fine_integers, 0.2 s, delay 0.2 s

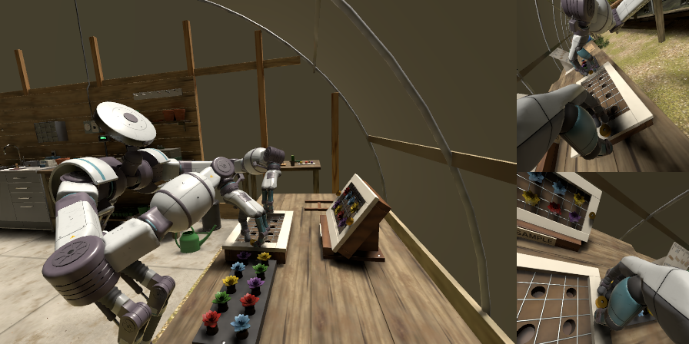R 750 -194 82, 0 0 -100, 88 -48 0, 30, tips 20 33 153, 34 84 154, 9 83 154. L 751 129 83, 1 -1 -100, -6 100 -1, 37, tips 19 -25 154, 34 -83 155, 9 -83 154. Base. Camera 950 -925 445, -22 96 -18, 98 21 -6
74975,-19363,8196,27010,15949,21,2989,1996,3309,15291,3362,8390,15417,858,8286,15384,75052,12851,8273,-900,31351,-166,3714,1905,-2544,15440,3386,-8312,15495,914,-8283,15446,0,0,0

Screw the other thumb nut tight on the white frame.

74883,-19435,8358,26194,17375,-59,2993,2042,3297,15369,3339,8363,15472,938,8301,15408,74558,12755,8529,-2136,31277,-141,2982,2105,-3244,15340,3386,-8293,15518,908,-8266,15480,-8,-11,-5
